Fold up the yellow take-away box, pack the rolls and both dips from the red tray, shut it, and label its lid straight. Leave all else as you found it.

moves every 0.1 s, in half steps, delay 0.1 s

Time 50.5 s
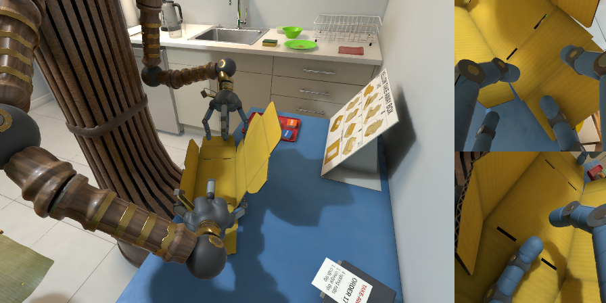C537 R484644378495546589599510500162t500414680i545500679m507596679r508500662e405551337 L495635455495571429400500507118t500558684i531500679m500421686r469500679e406608549

Lt500480496m500516500
Lm500516499
Lm500516498
Lm500516498
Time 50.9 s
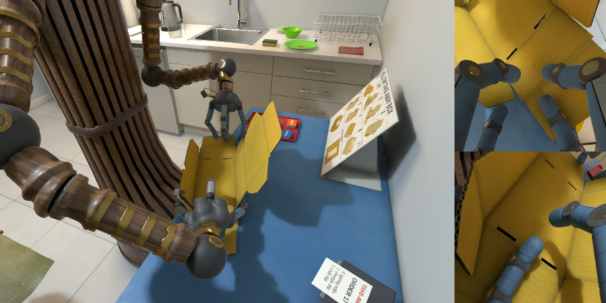C537 R484644378495546589599510500162t500414680i545500679m507595679r508500662e405551337 L495635455495571429400500507072t500532679i530500679m500440686r470500679e406608549

Lm500516497
L498500502500502498500m500515496
L496498500505508492500m500515496
L492498497507516486500m500510496
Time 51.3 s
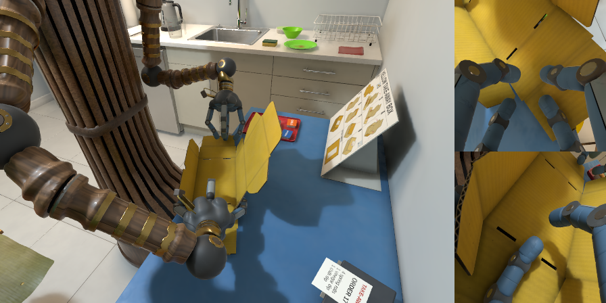C537 R484644378495546589599510500162t500414680i545500679m507595679r508500662e405551337 L494635455495571430400501508050t500530679i530500679m500460682r470500679e406607549

L488498495509524483500m500506498
L488498495511526479500
L488496493512526477500
L488496493511526479500
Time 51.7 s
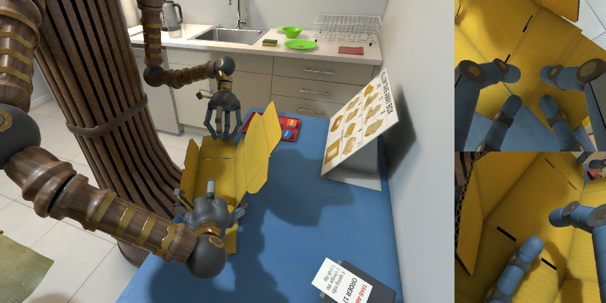C537 R484644378495546589599510500162t500414680i545500679m507595679r508500662e405551337 L492635454494576435404513524040t500530679i530500679m500470679r470500679e409608549

L488498493513526479500
L486498493513526479500
L486498493511526479500
L486498493511526479500
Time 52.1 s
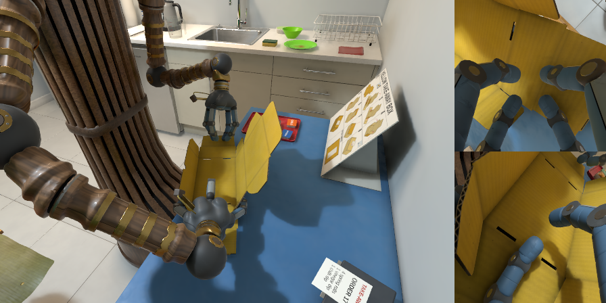C537 R484644378495546589599510500162t500414680i545500679m507595679r508500662e405551337 L490635452495583444414525544040t500530679i530500679m500470679r470500679e412609549

L487498487513526479500
L489500477517524481500
L493504451525514490500
L495508426532506496500
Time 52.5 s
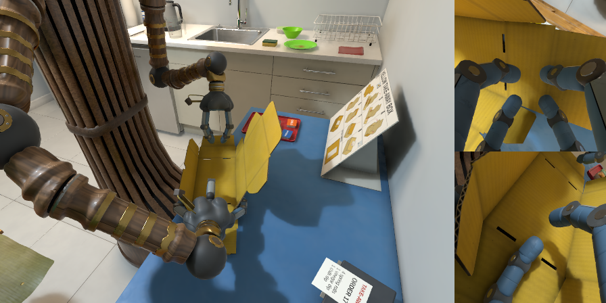C537 R484644378495546589599510500162t500414680i545500679m507595679r508500662e405551337 L487635449499589454429531563040t500530679i530500679m500470679r470500679e417609548

L496510408534502498500
L497510400532500500500
L496510402526500500500
L496512410520500499500
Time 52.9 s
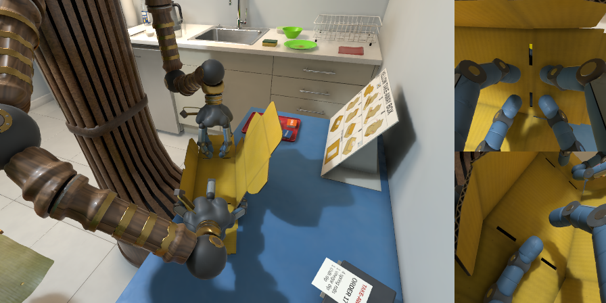C537 R484644378495546589599510500161t500414680i545500679m507595679r508499662e405551337 L486638431500597477431516570040t500530679i530500679m500470679r470500679e440609531

L495516429514500501500
L497520450512500501500
L498524464510500501500
L498522472510500501500
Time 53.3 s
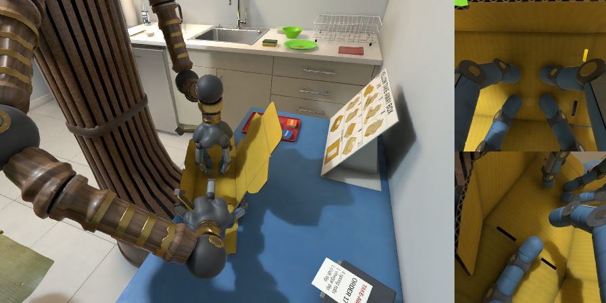C537 R484644378496546589599510499161t500414680i545500679m507595679r508499662e404551337 L486643414500600493431505572040t500530679i530500679m500470679r470500679e456603513

L499512484t500499500
hold
L498502504m500498500
Lm500497500
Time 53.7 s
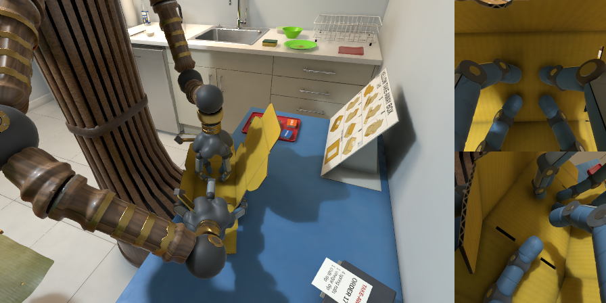C537 R484644378496546588599510499162t500414680i545500679m507595679r508499662e404550337 L486645410500600497431502572039t500529679i529500679m500471679r470500679e458601510

Lt500501500
Rt500489499m500500501r508501491 L500500502i501500500
Rt500491500m500496503r511501489 Li502501500m500500501
Rt500491500m500494503 Lm500501500
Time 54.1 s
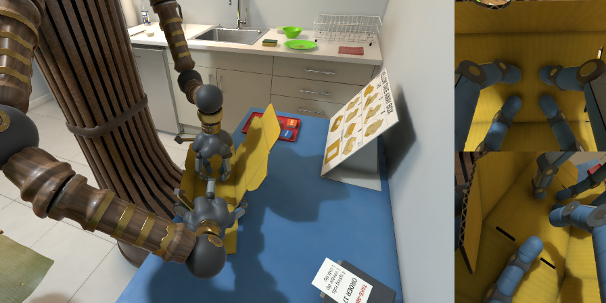C537 R484644378496546589600510499165t500411680i545500679m507596679r510499660e404551337 L486645410500600496431503572041t500530679i530500679m500469679r470500679e457601510

Rt500494500m501494503r505501495 Li500501500
Rt500496501m503495503r504500495 Li499500500m500501500
Rt500497501m504498502r504500495
Rt500498501m504504500r504500494
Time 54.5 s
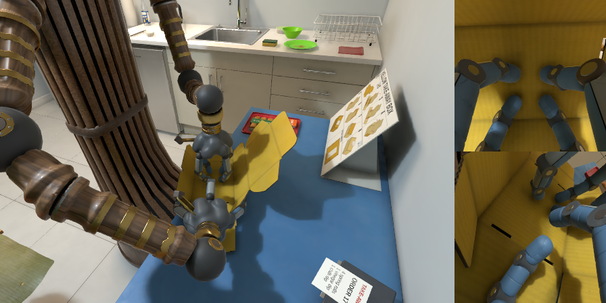C537 R484644378496544590600509500177t500399679i545500679m507595682r521500649e404552337 L486645410500600496431503572041t500530679i531501679m500470679r470500679e457602510

hold
hold
Lm501499501
Lm501498501
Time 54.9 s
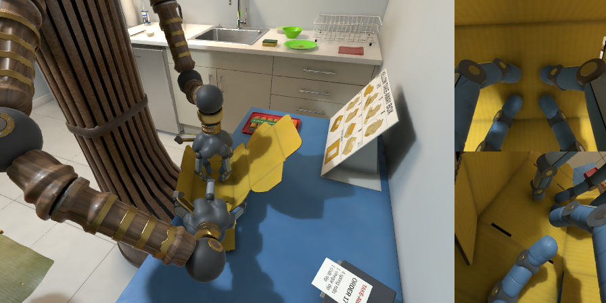C537 R484644378496544590600508500183t500396680i545500679m509599682r525500643e404552338 L486645410500600496431503572040t500530679i530500679m500471679r470500679e457602510

Rt500487496m497515495r502500497
Rt500484494m495516495r504500494 Lm501498501
R498498502t500482492m494515494r504500493 Lm500499500
Rt500493497m497509495 Lm500501499
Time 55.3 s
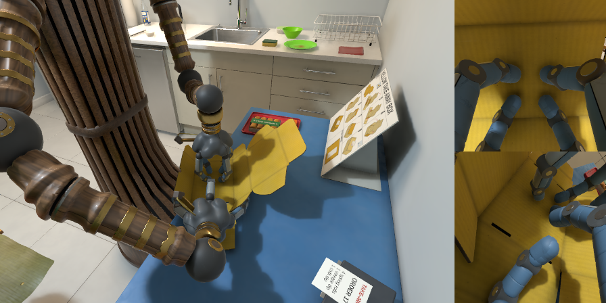C537 R484644378496543590600508500195t500383675i545500679m505613678r527500639e404552338 L486645410500600496431503572041t500530679i530500679m501469680r470500679e457602510

Rt500502501m501501498 L500506502502500498500
Rt500506504m503494503 L500514502504498498500
Rt500505503m503491504 L498518502504498500500m499500500
Rm504490504 L498516502504500500500
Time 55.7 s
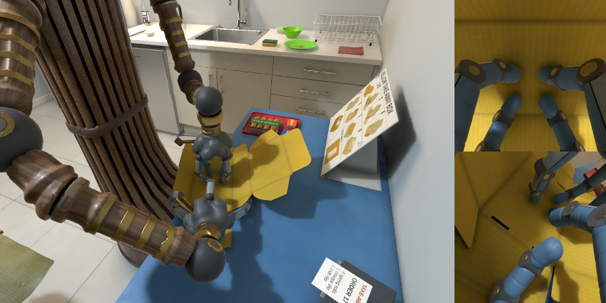C537 R484644378497543590600508500195t500382676i545500679m505615676r529500635e404552338 L486647411500600498430502571040t500530679i530500679m501470679r470500679e457601509

Rt500501500m507487504 L498516502502500500500
Rt500499499m508487504 Lt500500501
Rt500496498m506488504 Li500499501m500500501r500500501
Rt500494498m503490504
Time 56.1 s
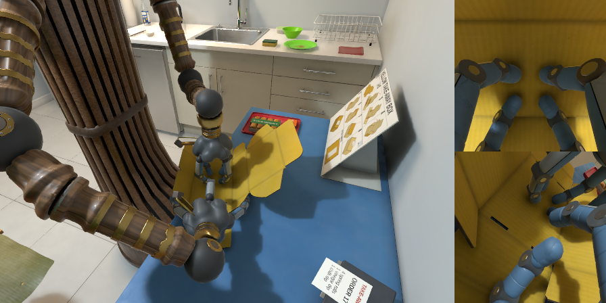C537 R484644378497544590600508499195t500383676i545500679m510608679r529500635e404552338 L486648410500600500430500572040t500530679i530500678m500470679r470500679e458601509

Rt500499500m499493503 Lt500500501i500498501
Rt500504502m495497502 Lt500500501
Rt500507502m492500500
Rt500506502m492504498
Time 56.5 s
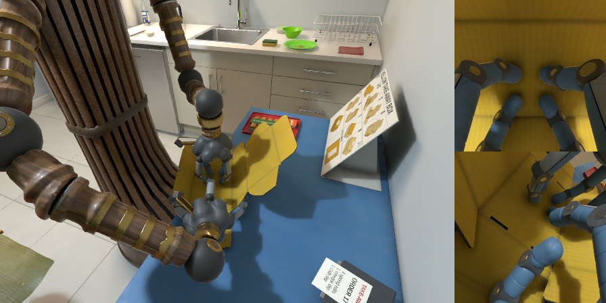C537 R484644378497543590600508499195t500380675i545500679m509604681r529500635e404553338 L486647410500600500430500572039t500529679i530500679m500470679r470500679e458601509

Rm495507496
Rt500498500m501508496
R500498502t500494498m507507496
Rt500492496m510503498
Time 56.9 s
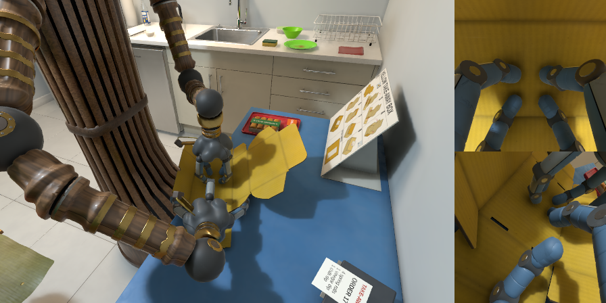C537 R483644378496543590600508500195t500383676i545500679m503612677r529500635e405553338 L486647410500600500430500572039t500529679i530500679m500470679r470500679e458601508

Rt500497498m511497501
Rt500503501m510495502
Rt500506503m507495503
Rt500505503m501494504
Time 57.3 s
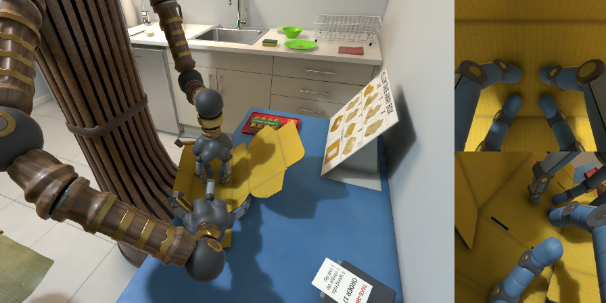C537 R484645378497544590600509499195t500379674i545500679m512613677r529500635e404553338 L486647410500600500430500572039t500529679i529500679m500470679r470500679e458601508

Rm495491505
Rt500501501m490487505
Rt500498499m489491503
R498498504t500496498m491498500
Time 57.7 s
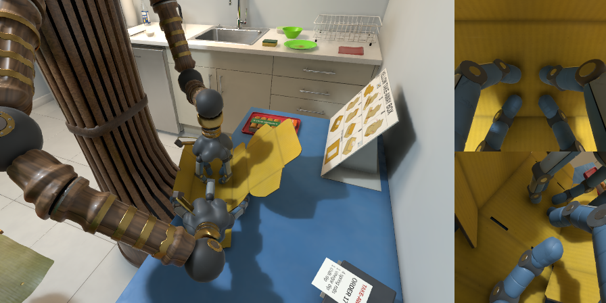C537 R484644378497543590600508500195t500383677i545500679m505605681r529500635e404553338 L486647410500600500430500572039t500529679i529500679m500470679r470500679e458601508

R497494514498500496500t500494497m498503498
R496490526498500494500t500497498m506506496
R494488532498498494500t500502500m510506496
R494486532499498492500t500506502m510504497
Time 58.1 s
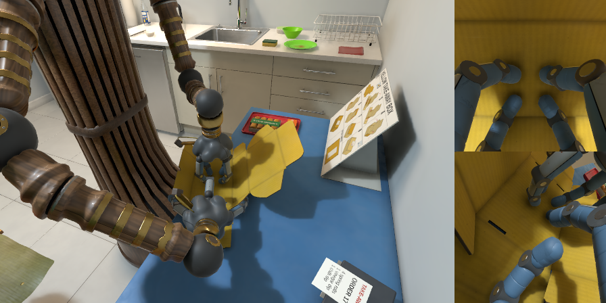C537 R483644381498544590600506499195t500377674i545500679m499608679r529500635e402552337 L486647410500600500430500572039t500529679i529500679m500470679r470500679e458601508

R494486532499498490500t500508503m510500499
R492484530499498488500t500507504m511493503e474494494
R488482527499500484500m510495503e468494492
R489480521499500482500t500504503m509495503 Lt500500499i501500500m501500500
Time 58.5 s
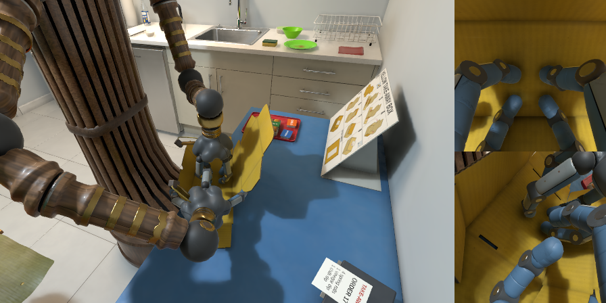C537 R482641386500545589600500501195t500384676i545500679m508614676r529500635e396551336 L486647410500600500430500572039t500529679i529500679m499470679r470500679e458600508

R493484518499498486500 Lt500500499i502501500m502499500r500499500
Li503501500m504497501r501497500
Li504500500m505495502r501495500
Li504499501m506494503r502493501
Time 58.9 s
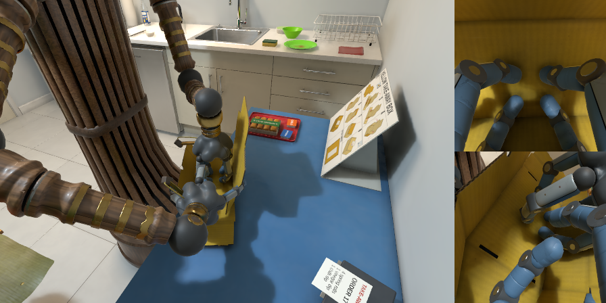C537 R481639388505545589600493498195t500387679i545500679m508614677r529500635e390551335 L486647410502600500430501571038t500530679i529501678m499472677r470502678e458601509

R499494510t500504499m492498500 Li504499502m506494503r503491501
Rt500502498m492496501
Rt500499498m496497501
Rt499494497m501500500 L496516502t500501501i500500502m500498502r494505502
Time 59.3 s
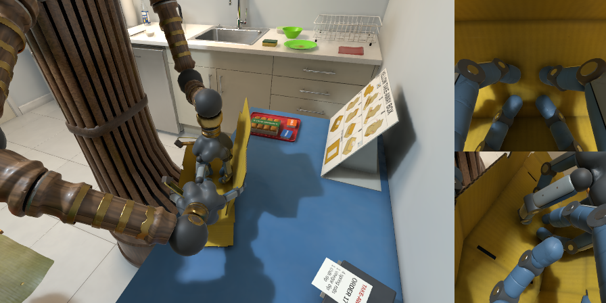C537 R481639389505544589600493498195t500390678i545500679m497613677r529500635e390551335 L486648411501600500430501571038t500529678i530500678m500471678r474497678e458601509

Rt499496497m502503499 Lt500502502i498501501m499498502r490509502
Rt499499498m503504498 Lt500503503i498501502m498498503r489511503
Rt500505500m501495501 Li500500502r488510503
Rm499494502 Lt500504503i502500502m501495503r490506504
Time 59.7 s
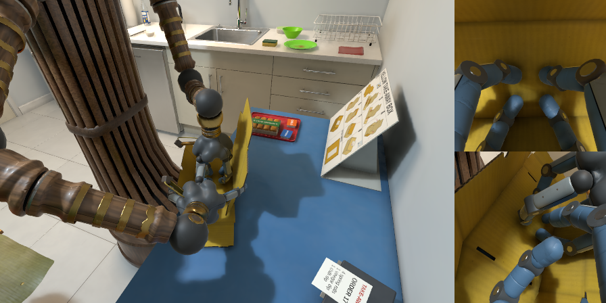C537 R480639389504545589600493499195t500385674i545500679m493616676r529500635e390551335 L486647410501600499430501571037t500529679i528500679m499472678r470503678e458601509

Rt500502499m498496501 Lt500504502i505499502m502493503r494499504
Rt500499498m499501499
Rt500501498m499498500 Lt500502499i504500499m502497499r505490499
Rt500502499m498498500 Lt500503498i507500499r508489498
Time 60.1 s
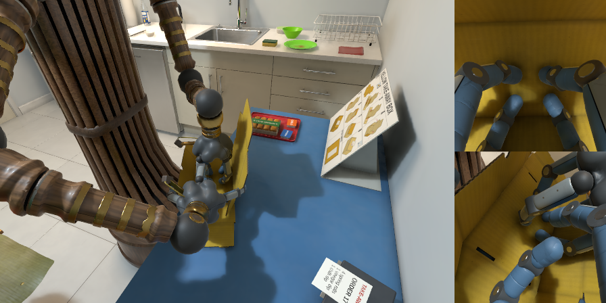C537 R480639389504545589600493499195t500388673i545500679m486613675r529500635e390551335 L486647410500600500430500571038t500529680i528500679m499471680r467506679e458600508

Rt500503499m498497500 Lm502497499r510490498
Rt500501498m498499500 Lt500504500i507500501r506490499
Rt500502498m498500499 Lt500503502i506500503m501497502r500494501
R502498498500500500500t500502499m498501499 Lt500503504i502500503m501499503r493498503
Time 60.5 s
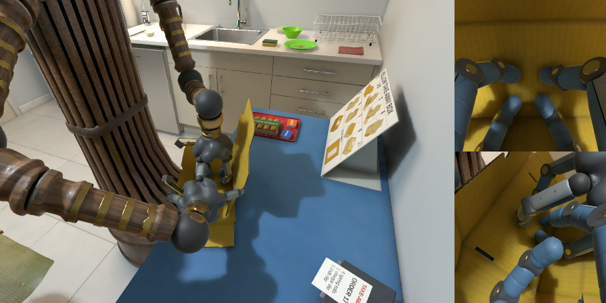C537 R481639389504545589600492500195t500390671i545500679m481612674r529500635e390551335 L486648410501600500430501571040t500530677i531500677m500470677r477496677e458601509

R504498494504502506500m498501499
Rm499501499 Lt500500503i498500502m500500502r490510502
Lt500501502i497500501r491511501
Lr492511500
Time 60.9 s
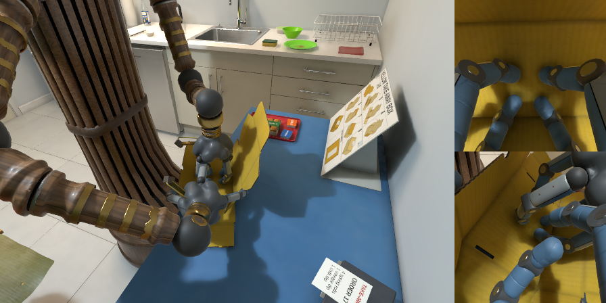C537 R481639388503543590600495499195t500393671i545500679m478614672r529500635e392551335 L486648410500600500430500571039t500529679i530500679m500470679r472496679e458600509

Lt500503501r496506500
Lt500504501i499501500r500500501
Lt500505501m502499501r504494501
Lt500501500i501500500m501499500r506492500
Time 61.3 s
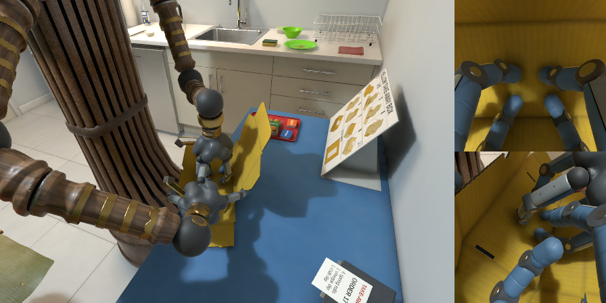C537 R481639388503544590600495499195t500393671i545500679m478615672r529500635e392551335 L486647410500600499430500572038t500529679i529500679m499471679r466506679e458600509

Lt500501500i502500499m501498499r507489500
Li503499499m502498499r507489500
Rt500497500m506496504 Lm502498500r505491500
Rt500495500m509485507 Lt500503502i503500501m502499501r501493501
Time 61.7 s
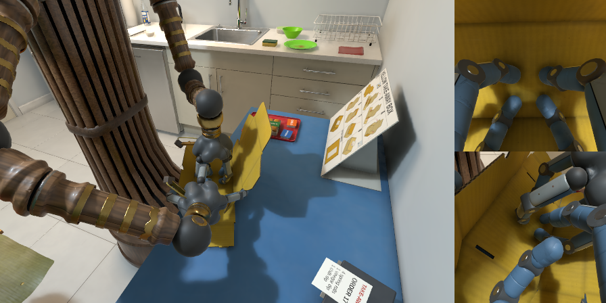C537 R481639388503544590600495499195t500393671i545500679m478615672r529500635e392551335 L486648410500600500430500571039t500529678i530500678m500470678r475497678e458601509

Rt500493499 Lt500504503i502501502m502500502r494498502
Rt500494499
Rt500497500 Lt500501501i499500501m500500501r492508501
Rt500501500 Lt500501501i498500501r492511501
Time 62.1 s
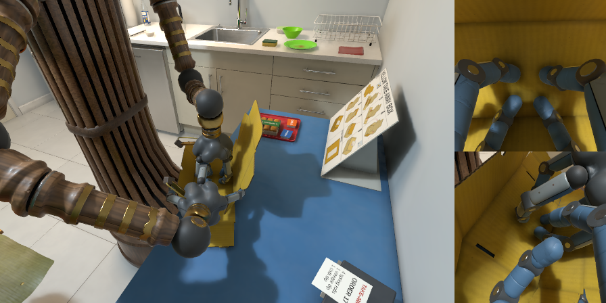C537 R481639388504544590600495498195t500384670i545500679m484606676r529500635e392551335 L486648410500600500430500571039t500529679i531500679m500471679r473496679e458600508

Rt500507501 Li497499501r493510500
Rt500511501 Lt500502500m500498501r493509500
Rt500512501 Lr496504501
Lt500504501m502497502r500498502
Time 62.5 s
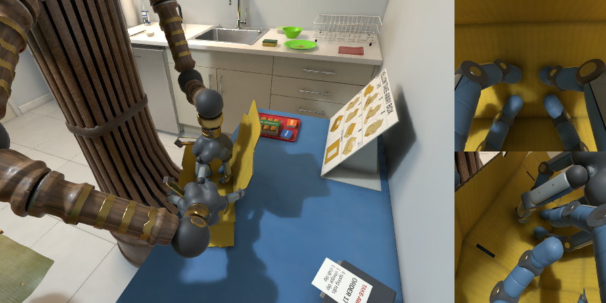C537 R481639388504544590600495498192t500394671i545500679m484606677r529500635e391551335 L486648410500600499430500572039t500529678i528500679m499471679r466507678e458601509

Rt500501500
Rt500493500 Lt500500501i502500500m501499500r505492501
Lt500498500i503500499m502499499r507489500
Lt500497500r507489500
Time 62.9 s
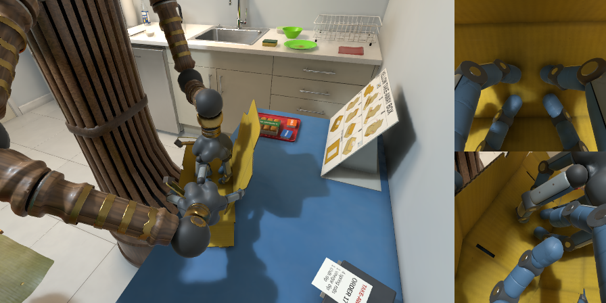C537 R481639388504544590600495498195t500390671i545500679m485606677r529500635e392551335 L486648410500600500430500571041t500530679i530500679m500470679r471501679e458601509

Lr505490500
Rt500502500 Lt500498501r501493501
Lt500499501i499500500m500500501r495497501
Rt500501500
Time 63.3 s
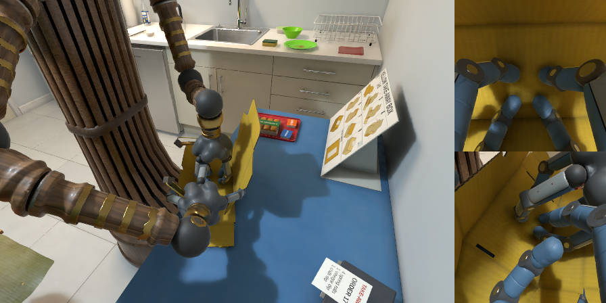C537 R481639388504544590600495498195t500390671i545500679m484606677r529500635e392551335 L485648411499600501430499571039t500528679i531500678m501470678r476494678e458600508

Rt500499500 Lt500502500i499500501m499501501r493508501
Rt500497500 Lt500503500m498500501r492511501
Rt500495499m510489503 Lt500503499r492511500
Rm510488504 Li499499501m497498502r492509501
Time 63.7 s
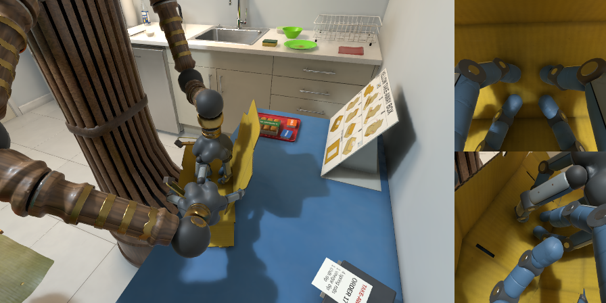C537 R481639388504544590600495498195t500387670i545500679m486604677r529500635e392551335 L486648410500600500430500572039t500531678i530501678m500472678r469503678e458600508

Rt500498500 Lt500500501i499498501m497496503r494505502
Rt500501500 Lt500499502i500496502m498493504r499499503
Rt500504501
Rt500507501 Lt500499501i501498500m501496500r505491501
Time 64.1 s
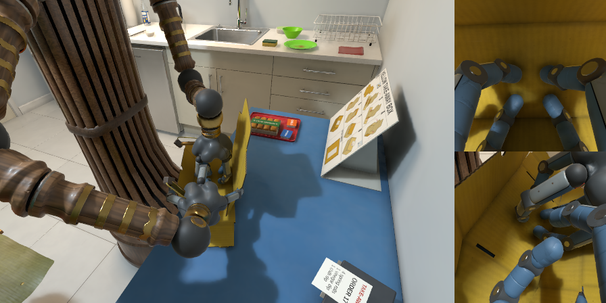C537 R481639388504544590600495498193t500386670i545500679m491599679r529500635e392551335 L485647410500600499430501572038t500530679i529501679m500472679r467505679e458601509

Rt500508501 Lt500499500i502498499m501495499r507489500
Li502498498m501494499r508489499
Rt500502500 Lt500501500r505491499
Rt500497500 Lt500503500i501500500m501498500r499495500
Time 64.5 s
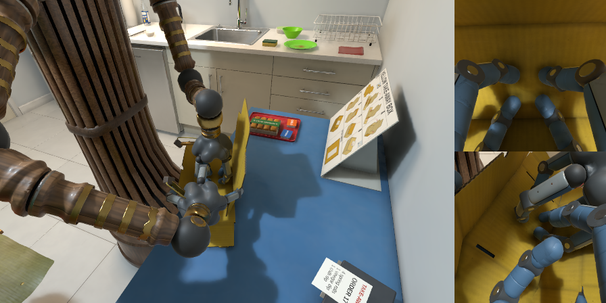C537 R481639388504544590600495498186t500393671i545500679m491599679r529500635e392551335 L485648410500600500430499571041t500528678i531498678m500468678r476495678e458600508

Rt500493499 Lt500504501i499501501m500501502r493501502
hold
Rt500500501 Lt500501502i498502502m499505501r490510502
Rt500503500 Lt500499502i496501501r490511502
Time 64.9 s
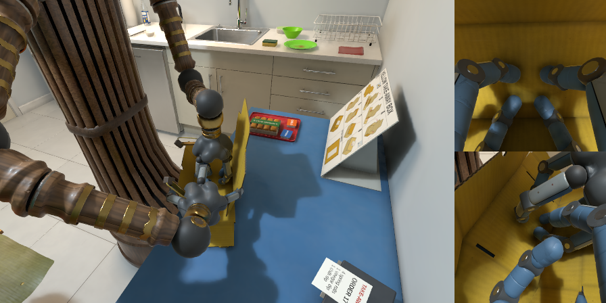C537 R481639388504544590600495498192t500387670i545500679m492599679r529500635e392551335 L486648410500600500430500572041t500531679i530500679m500471678r472497678e458600508

Rt500505500 Lt500498502i496500501m499504501r490511502
Rt500505500 Lt500498502m500501501
Lt500499501m500498500r496501502
Rt500498500 Li501501499m501495499r501494501
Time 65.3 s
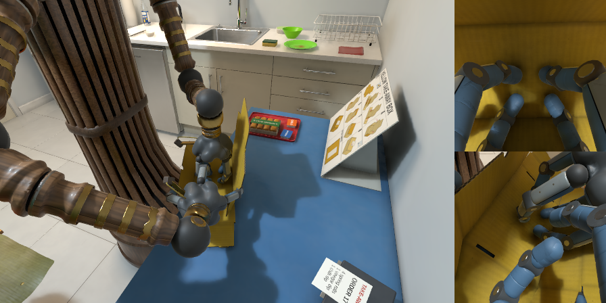C537 R481639388504544590600495498186t500393671i545500679m492599679r529500635e392551335 L486647410499600500430499572036t500529680i527500680m499473679r466507679e458600508

hold
Rt500496500 Lt500503498i504500499m500499500r508489499
Rt500496500 Lt500504497i503499500r509489499
Lt500506497r508490499
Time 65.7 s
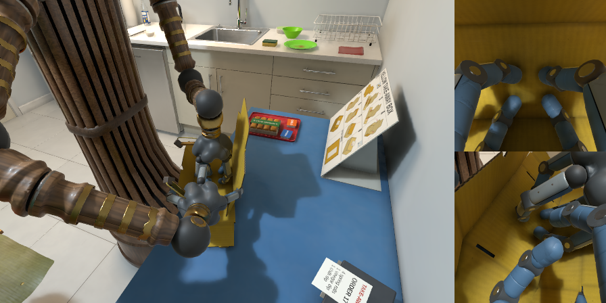C537 R481639388504544590600495498191t500389670i545500679m492599679r529500635e392551335 L486648410500600501430499571039t500529678i529501678m500470678r471501678e458600508

Lt500504499i502498502m499499502r504492500
Rt500503500 Lt500499502i503496503r498495502
Rt500525507m510494501 Lt500497502i502495502r491500503
Rt500528506m511493501
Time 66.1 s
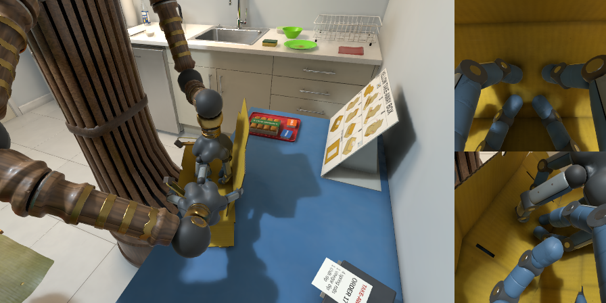C537 R481639388504544590600495498190t500389671i545500679m492598679r529500635e392551335 L486648410500600499430501572042t500533678i528501678m500471678r477494678e458601509

Rt500527505 Lt500496502i503499501m500498501r492510501
Rt500522503 Lt500494501i504501501r492510500
Rt500514504 Lt500492501i504503501m501497500r492511500
Rt500511505 Lt500493500i501502500r499502500
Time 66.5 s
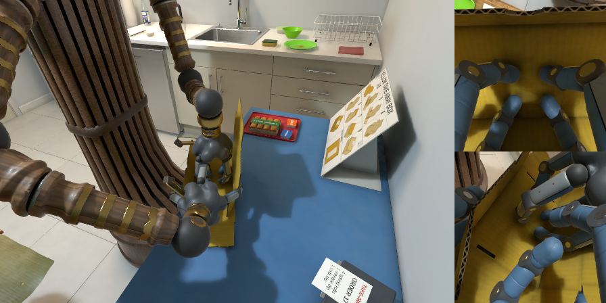C537 R481639388504544590600496498156t500421678i545500679m498597679r529500635e392551335 L485647410499600500430499572041t500530680i531499679m500469679r468503678e458600509

Lt500494499i499500500m501500500r503497501
Lt500497497i497500499m500501500r504495500
Lt500500496i497499499m500503500r503496500
Lt500507497i496498499m500503500r503494500
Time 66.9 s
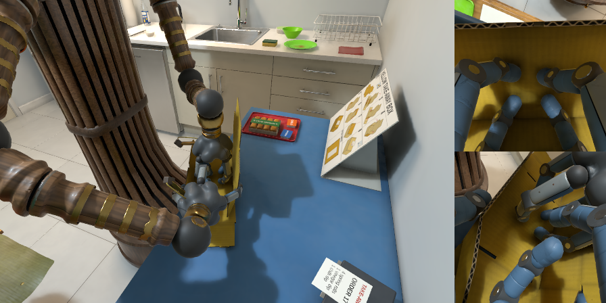C537 R481639388503544590600496499152t500425682i545500679m499597679r529500635e392551335 L486648410499600500430499572034t500525678i530502678m500471678r469503678e458600508

Lt500505500i497495500m499501502r503491501
Lt500502502i498494501m499499502r503489501
Li502494502m498497503r500491502
R500498502 L498514502
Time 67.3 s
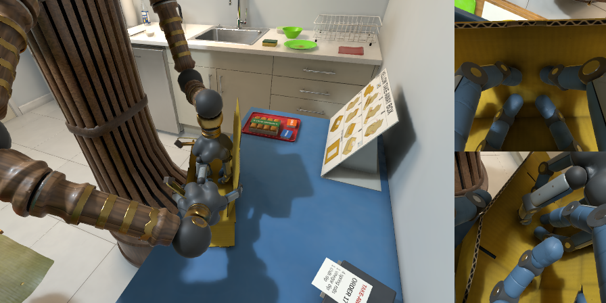C537 R481639388503544590600496499152t500425682i545500679m499597679r529500635e392551335 L486648410501600499430501571037t500530678i526498678m500473678r475496678e458601509

R501498492 L499514492t500500502i506504501m499496501r492509501
R501498480 L499512480i509507501m499493500r493510500
R500498466500502498500 L500512466t500500502i509510501r493510499
R499496460 L498512462t500502503i509508502m500492501r493508500
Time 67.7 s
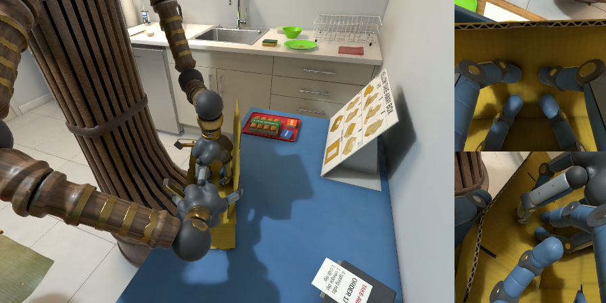C537 R481639385503543590600496499152t500425682i545500679m500596679r529500635e393551335 L486648407500600500430500571039t500528679i531502678m499470678r470503678e459599507

R498496466498500496500 L498510466498502500500t500503503i506503503m501494502r498500501
R499498478498500496500e510494497 L497510478t500505502i501497502m502498502r502495501
R501498490e508494499 L499512492498500498500
L498512500t500501498i495492499m501506499r504496500
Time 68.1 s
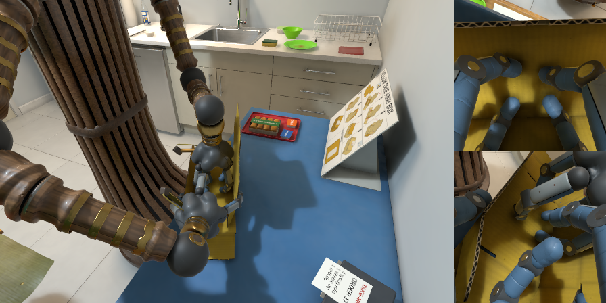C537 R481639378504544590600495498151t500425682i545500679m501596680r529500635e394550335 L486647400499600500431499572043t500529680i533506679m500466679r468502679e462596500

Rt500489496m503495501 Lt500501498i492489499m501508499
Rt500491495m505495500 Lt500501498i491490498m502508500
Rt500492495m506495500r492500512 Lt500500499i492491498m502507500r501499500
R498496502t500489495m507495500 Lt500500501i498496500m501503501r501497501
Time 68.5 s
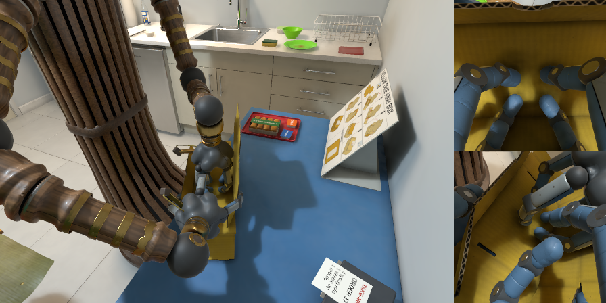C537 R481639378504544590600495498160t500415678i545500679m502595680r529500636e393550335 L486648400501600500431501572038t500531678i525495678m501473678r471501678e462596500

Rt500488497m506495500r491500512 Lt500499501i504504501m500499501r499496501
Rt500492500m506495500r490500512
Rt500507505m507495500r490500511 Lt500500501i505506501m498493500r497500501
Rt500510506m507495500r489500511 Lt500500502r496501501
